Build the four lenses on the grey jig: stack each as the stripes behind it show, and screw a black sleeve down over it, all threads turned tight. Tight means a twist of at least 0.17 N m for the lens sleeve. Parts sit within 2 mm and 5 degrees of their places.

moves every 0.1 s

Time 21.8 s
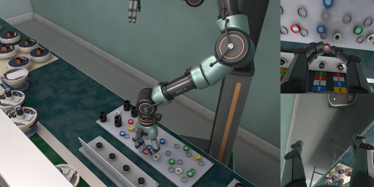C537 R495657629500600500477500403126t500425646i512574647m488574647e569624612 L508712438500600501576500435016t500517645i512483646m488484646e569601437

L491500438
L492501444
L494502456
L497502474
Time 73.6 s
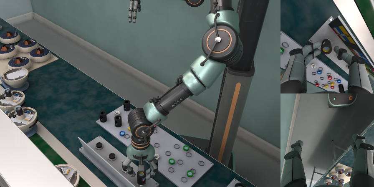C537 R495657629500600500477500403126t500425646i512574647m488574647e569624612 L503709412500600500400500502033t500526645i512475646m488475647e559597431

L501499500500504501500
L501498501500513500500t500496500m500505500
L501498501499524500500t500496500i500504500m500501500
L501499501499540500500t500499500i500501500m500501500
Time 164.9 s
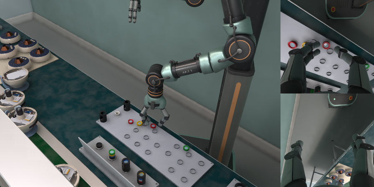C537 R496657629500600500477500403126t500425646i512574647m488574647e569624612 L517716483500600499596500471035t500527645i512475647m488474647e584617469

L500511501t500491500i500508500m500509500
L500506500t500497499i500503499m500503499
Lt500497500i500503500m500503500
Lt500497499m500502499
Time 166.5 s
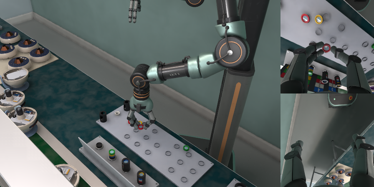C537 R496657629500600500477500403126t500425646i512574647m488574647e569624612 L501705466500600499596500471016t500517645i512484646m488484647e573613453

L457493453
L457497453
L459501456
L461503458
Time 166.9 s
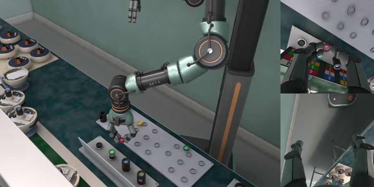C537 R496657629500600500477500403126t500425646i512574647m488574647e569624612 L484705447500600500596500471016t500517645i512484646m488484647e556610445

L471505469
L482504481
L493502492
hold
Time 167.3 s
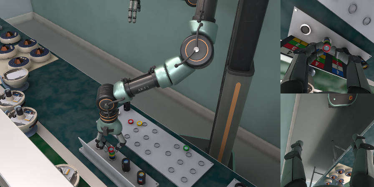C537 R495657629500600500477500403126t500425646i512574647m488574647e569624612 L476707439500600500596500471016t500517645i512484646m488484647e546610447

L502499501
hold
hold
hold
hold
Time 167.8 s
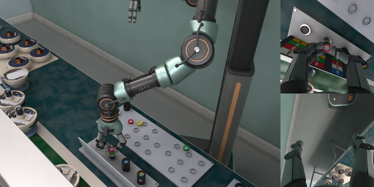C537 R496657629500600500477500403126t500425646i512574647m488574647e569624612 L477707439500600500596500471016t500517645i512484646m488484647e546610447

hold
hold
L501499501
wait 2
L501501501
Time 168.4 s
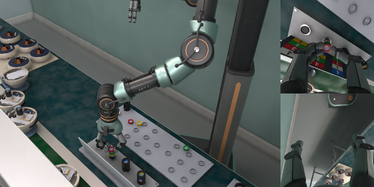C537 R495657629500600500477500403126t500425646i512574647m488574647e569624612 L477707439500600499596500471016t500517645i512484646m488484647e546610447

L502503501
L502504501
L501504501
hold
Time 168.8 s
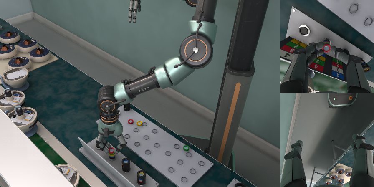C537 R496657629500600500477500403126t500425646i512574647m488574647e569624612 L477709440500600500596500471016t500517645i512484646m488484647e545611448

L501500500
hold
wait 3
L501500500500499500500t500499500i500501500
L501500500500498500500t500499500i500500501m500501500
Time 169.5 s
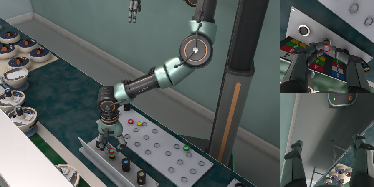C537 R496657629500600500477500403126t500425646i512574647m488574647e569624612 L477709440500600499596500471016t500517645i512484646m488484647e545611448

Lt500502500i500498500m500498500
L501499501t500503500i500497500m500497500
Lt500504500i500496500m500495500
L501498502500499500500t500508500i500492500m500491500
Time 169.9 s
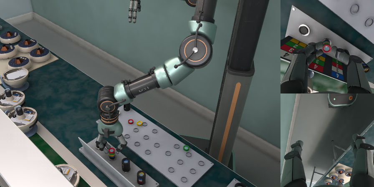C537 R495657629500600500477500403126t500425646i512574647m488574647e569624612 L477710440500600500596500473021t500520645i512481646m488481647e545611448

L499495509500492500500t500511500i500489500m500489500
L496492520500484500500m500491500
L491490537500470500500
L488490551500459500500
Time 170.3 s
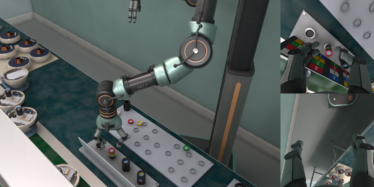C537 R496657629500600500477500403126t500425646i512574647m488574647e569624612 L475707447500600500600500496042t500530645i512471647m488471647e546613451

L486492559500452500500
L485496561500449500500
L485498562500447500500
L485499563500446500500
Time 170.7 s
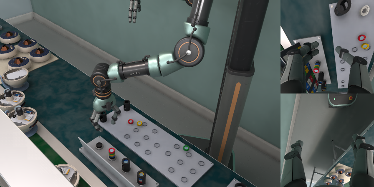C537 R495657629500600500477500403126t500425646i512574647m488574647e569624612 L468706472501600500578499563043t500531645i512470647m488470647e542619466

L487501557500451500500
L489503548500459500500
L492504534500471500500
L496504516500485501500
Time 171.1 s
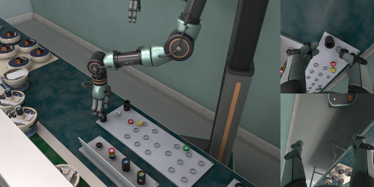C537 R495657629500600500477500403126t500425646i512574647m488574647e569624612 L463707493501600500530500595043t500531645i512470647m488470647e537622482

L500503505
L502501501500499500500
hold
hold
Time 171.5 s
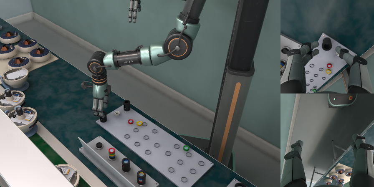C537 R496657629500600500477500403126t500425646i512574647m488574647e569624612 L462708494501600500526500597043t500531645i512470647m488470647e536622483

hold
hold
hold
L501499498
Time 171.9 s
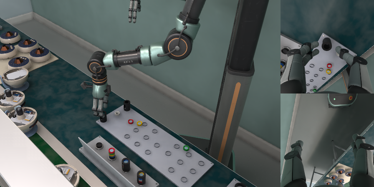C537 R496657629500600500477500403126t500425646i512574647m488574647e569624612 L462708494501600500526500597043t500531645i512470647m488470647e536622483

hold
hold
hold
L501505501t500494500i500507500m500507500
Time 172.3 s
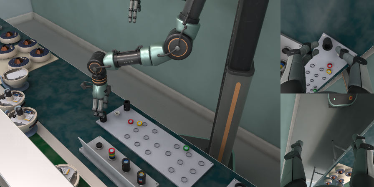C537 R496657629500600500477500403126t500425646i512574647m488574647e569624612 L462708494500600500526500597043t500531645i512470647m488470647e536622483

L501510501t500488500i500512500m500512500
L501510501
L500506500t500497499i500503499m500503499
Lt500500501i500503500m500503500
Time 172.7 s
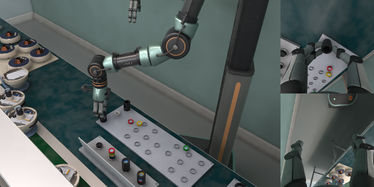C537 R496657629500600500477500403126t500425646i512574647m488574647e569624612 L462712494501600500526500597025t500522645i512480646m488480646e535622484

Lt500496499i500503499m500503499
Lt500490497i500507498m500507498
Lt500486495i500510497m500510497
hold
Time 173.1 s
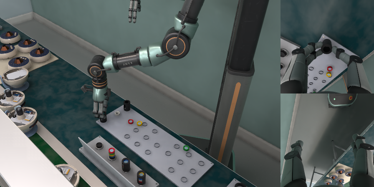C537 R496657629500600500477500403126t500425646i512574647m488574647e569624612 L462712494501600500526500597021t500520645i512481646m488482646e535622484

L501499499500499500500
L503495491500492500500
L506490480500484500500
L510482463500470501500
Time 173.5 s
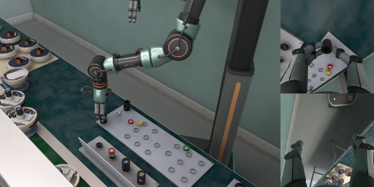C537 R495657629500600500477500403126t500425646i512574647m488574647e569624612 L464709488501600500510500599021t500520645i512481646m488482646e536622481

L514475448500457500500
L516471438500449500500
L516471436500447500500
L516478435500446500500
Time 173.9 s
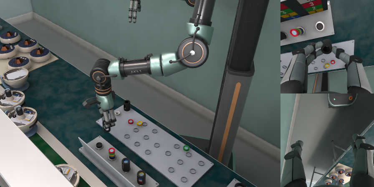C537 R496657629500600500477500403126t500425646i512574647m488574647e569624612 L470698463500600500443500582021t500520645i512481646m488482646e545617459

L515487439500447500500
L514496444500451500500
L511502455500461500500
L508505472500476500500
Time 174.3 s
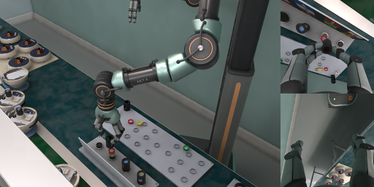C537 R496657629500600500477500403126t500425646i512574647m488574647e569624612 L475697442500600500405500532021t500520645i512481646m488482646e548607443

L504504487500488500500
L502502497
L501500500499499500500
hold
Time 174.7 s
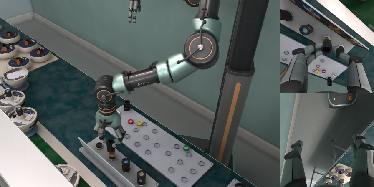C537 R495657629500600500477500403126t500425646i512574647m488574647e569624612 L476699440500600500403500526021t500520645i512481646m488482646e548606442

hold
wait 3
L501498502
hold
hold
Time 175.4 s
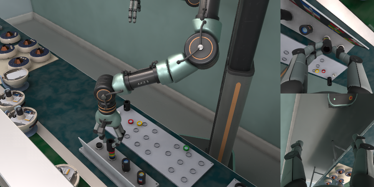C537 R495657629500600500477500403126t500425646i512574647m488574647e569624612 L475699440500600500404500526021t500520645i512481646m488482646e548607442

hold
L502500501
L503501501
L503502501
L502503501
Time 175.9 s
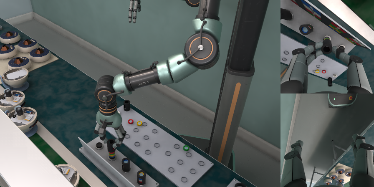C537 R496657629500600500477500403126t500425646i512574647m488574647e569624612 L476700440500600500404500526021t500520645i512481646m488482646e548607442

L501504501
L501504501
L501504501
L501504500
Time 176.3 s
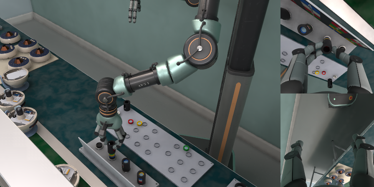C537 R495657629500600500477500403126t500425646i512574647m488574647e569624612 L476702440500600500404500526021t500520645i512481646m488482646e548608444

L501504500
L501504501
L501505501
L501504501
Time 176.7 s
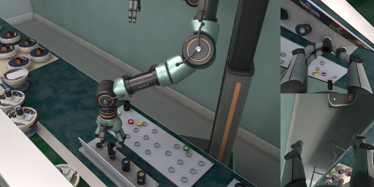C537 R496657629500600500477500403126t500425646i512574647m488574647e569624612 L476704440500600500404500526021t500520645i512481646m488482646e547609445

L501504501
L501504500
L501504500
L501504501
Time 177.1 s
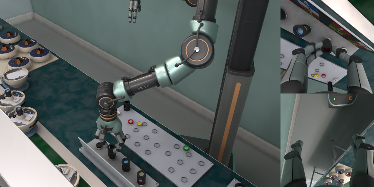C537 R495657629500600500477500403126t500425646i512574647m488574647e569624612 L476706440500600500404500526021t500520645i512481646m488482646e546610447

L501505501
L501505501
L500504500
L501504500
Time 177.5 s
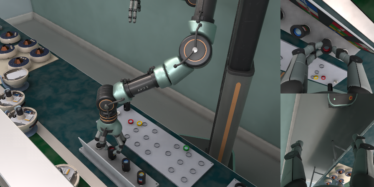C537 R496657629500600500477500403126t500425646i512574647m488574647e569624612 L476709440500600500404500526021t500519645i512481646m488482646e545611448

L501503501
L501498501
hold
hold
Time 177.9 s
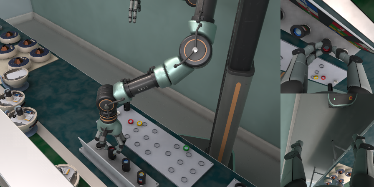C537 R495657629500600500477500403126t500425646i512574647m488574647e569624612 L476709440500600500404500526021t500519645i512481646m488482646e545611448

Lt500489497i500510497m500509497
hold
hold
L501499501500514500500
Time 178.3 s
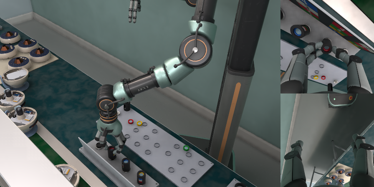C537 R496657629500600500477500403126t500425646i512574647m488574647e569624612 L476708440500600500404500528021t500520645i512481646m488482646e545611448

L501499502500529500500
L502499502501543500500
L502500502501553500500
L502500501500558500500t500490496m500508497
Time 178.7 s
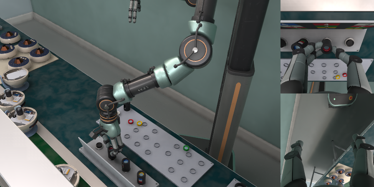C537 R496657629500600500477500403126t500425646i512574647m488574647e569624612 L476709440500600500441500581021t500519645i512481646m488482646e545611448

L502499501500559501500
L502499501500559500500t500491497
L502499501500560500500
L502499501500559500500t500490496m500509497
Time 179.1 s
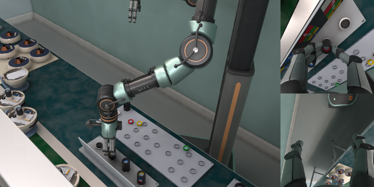C537 R495657629500600500477500403126t500425646i512574647m488574647e569624612 L477709440500600500520500598021t500519645i512481646m488482646e545611448

L502499500500560500500i500511496
L502499500500560500500
L502499500500560500500
L502499500500560500500t500489496
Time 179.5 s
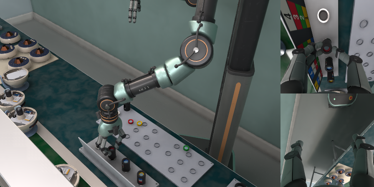C537 R495657629500600500477500403126t500425646i512574647m488574647e569624612 L477709440500600500587500550021t500519645i512481646m488482646e546611448

L501499500500560500500
L501499500500560500500
L501499500500559500500
L501499500500559500500
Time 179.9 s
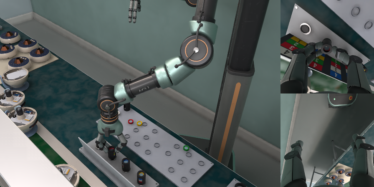C537 R496657629500600500477500403126t500425646i512574647m488574647e569624612 L477709440500600500595500468021t500520645i512481646m488482646e546611448

L500499500500560500500
L500499500500560500500
L500499500500560500500
L500499500500559500500
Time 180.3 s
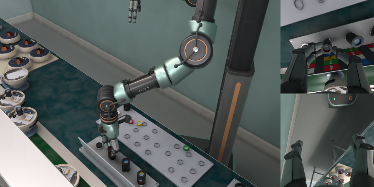C537 R496657629500600500477500403126t500425646i512574647m488574647e569624612 L476709440500600500538500407021t500520645i512481646m488482646e545611448

L500499501500559500500
L500499501499559500500
L500499501499559500500
L500499502500560500500
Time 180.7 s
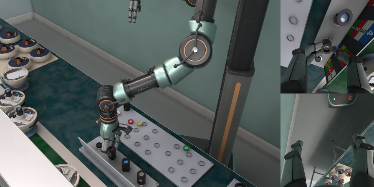C537 R496657629500600500477500403126t500425646i512574647m488574647e569624612 L476709440500600500456500410021t500520645i512481646m488482646e545611448

L500499502500559500500
L500499502500559500500
L501499502500555500500
L501499502500537500500
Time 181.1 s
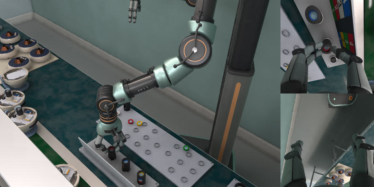C537 R496657629500600500477500403126t500425646i512574647m488574647e569624612 L476709440500600500405500469021t500520645i512481646m488482646e545611448

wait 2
L501499501
Lt500492497i500508497m500506498
L501499500t500497499i500503499m500502499
L501499499500497501500t500501500i500499500m500499500
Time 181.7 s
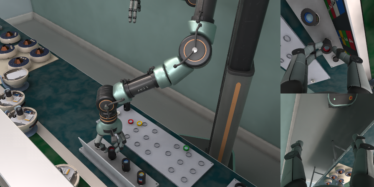C537 R496657629500600500477500403126t500425646i512574647m488574647e569624612 L476709440500600500404500473022t500520645i512481646m488482646e545611448

L501498499500490501500t500502500i500498500m500498500
L501498499500480500500t500503500i500497500m500497500
L502499500500465500500t500504500i500497500m500497500
L502499500500451500500i500497500
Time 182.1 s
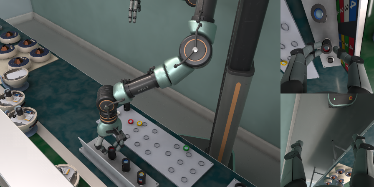C537 R495657629500600500477500403126t500425646i512574647m488574647e569624612 L476709440500600500420500440029t500524645i512478646m488478646e545611448

L502499500500443500500m500498500
L502499500500442500500m500498500
L502499500500441500500i500499500
L502499501500441500500t500501500
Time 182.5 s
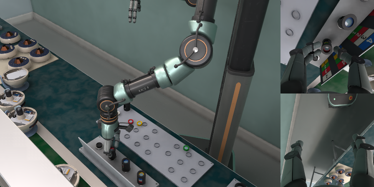C537 R496657629500600500477500403126t500425646i512574647m488574647e569624612 L476709440500600500490500400032t500525645i512476646m488476646e545611448

L502498501500442500500m500499500
L502498501500441500500
L502499501500442500500
L501499502500441500500i500499500
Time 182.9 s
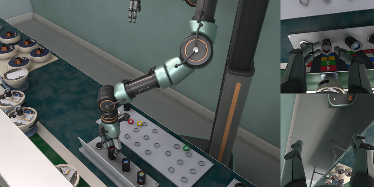C537 R496657629500600500477500403126t500425646i512574647m488574647e569624612 L477709440500600500567500426033t500526645i512476646m488475646e546611448

L501499502500442500500
L501498502500441500500
L501499502500440500500
L501499501500441500500
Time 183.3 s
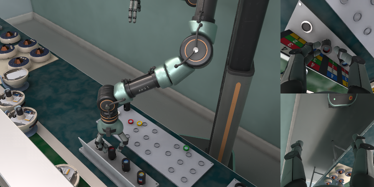C537 R496657629500600500477500403126t500425646i512574647m488574647e569624612 L477709440501600500600499501034t500526645i512475646m488475646e546611448

L500499501499439500500
L500498501499438500500
L500499502500438501500
L500499501500438501500
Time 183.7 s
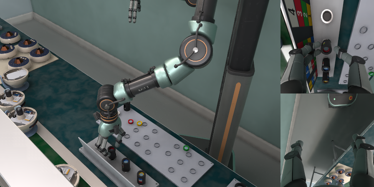C537 R495657629500600500477500403126t500425646i512574647m488574647e569624612 L476709441500600500564500577034t500526645i512475646m488475646e545611448

L500499500500438500500
L500498500500438500500
L500499500500438500500
L500499500500440500500
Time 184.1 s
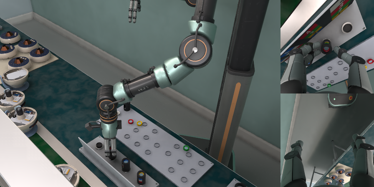C537 R496657629500600500477500403126t500425646i512574647m488574647e569624612 L476709440500600500482500598034t500526645i512475646m488475646e545611448

L500499500500438500500
L501499500500438500500
L501499500500439500500
L501499499500438500500
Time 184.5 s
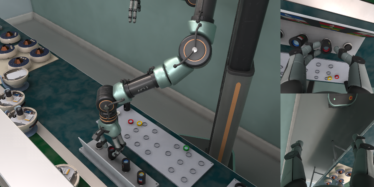C537 R496657629500600500477500403126t500425646i512574647m488574647e569624612 L476709440500600501413500549034t500526645i512475646m488475646e545611448

L501498499500449500500
L501498500500473500500
hold
hold
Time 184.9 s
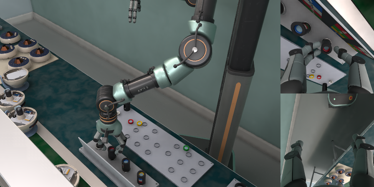C537 R496657629500600500477500403126t500425646i512574647m488574647e569624612 L476709440500600501401500516034t500526645i512475646m488475646e545611448

hold
L501499501500501500500t500496500i500504500m500504500
L501499501500504500500
L501499501499513500500t500496500m500504500
L501499501499524500500t500496500i500504500m500504500
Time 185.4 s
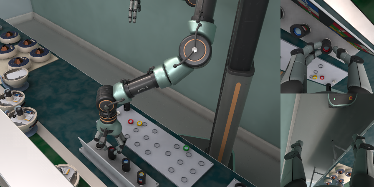C537 R495657629500600500477500403126t500425646i512574647m488574647e569624612 L476709440500600500404500528026t500522645i512478646m488479646e545611448

L501499501500540500500t500496500i500504500m500504500
L501498501500553500500t500499500i500501500m500501500
L501498501500560500500t500496498i500503499m500503499
L501499501500560500500t500492497i500506498m500505498
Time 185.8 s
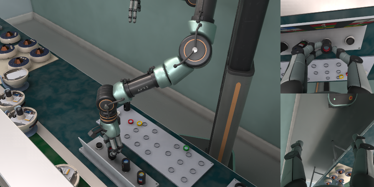C537 R496657629500600500477500403126t500425646i512574647m488574647e569624612 L476709440501600500448500586024t500521645i512479646m488480646e545611448

L501499501500560500500m500506498
L501499501500561500500t500491497i500508498m500507498
L502499501501562500500
L502498501501562500500
